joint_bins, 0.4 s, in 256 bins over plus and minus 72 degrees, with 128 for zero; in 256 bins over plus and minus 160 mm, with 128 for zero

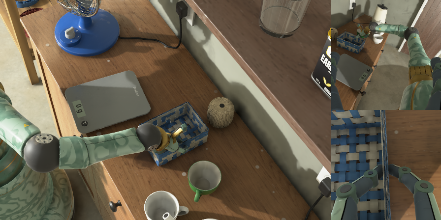R joints -27 107 17 81 -68 33 -98, 484 -464 855, 64 1 -77, 2 -100 0, 0, tips 0 -5 97, 0 5 97. L joints 95 42 -11 131 -67 69 -48, 235 53 1193, 18 -97 -15, -94 -21 26, 83, tips 0 50 96, 0 -49 97. Torso joints 237. Camera 70 -1028 2046, 30 48 -83, 87 -50 2

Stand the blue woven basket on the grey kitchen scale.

153 128 117 139 114 139 144 0 128 135 122 128 119 118 128 128 128 128 128 128 128 255 128 128 128 128 128 128 128
